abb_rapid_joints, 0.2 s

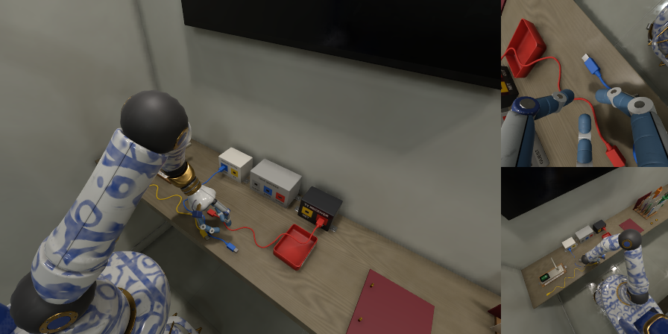R joints 17 40 46 125 105 -67 155, 445 -6 64, 16 -56 -81, -24 78 -58, 33, tips 0 -24 147, 21 13 147, -22 13 147. Torso joints 494. Base. Camera 127 -352 705, 61 45 -65, 62 -79 2
MoveAbsJ [17.1,39.7,45.5,125.1,104.8,-66.7,154.7], vmax, fine, tool0;
g_MoveTo 33.4;
Set_thumb [0.0,-23.9,146.9];
Set_index [21.4,12.5,147.1];
Set_middle [-21.8,13.1,147.0];
Set_torso [493.8];
Set_base [0.0,0.0,0.0];

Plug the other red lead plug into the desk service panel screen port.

MoveAbsJ [17.9,38.3,47.1,126.3,101.3,-62.9,148.9], vmax, fine, tool0;
g_MoveTo 32.7;
Set_thumb [0.0,-23.6,146.8];
Set_index [21.0,12.3,147.5];
Set_middle [-21.6,13.0,147.4];
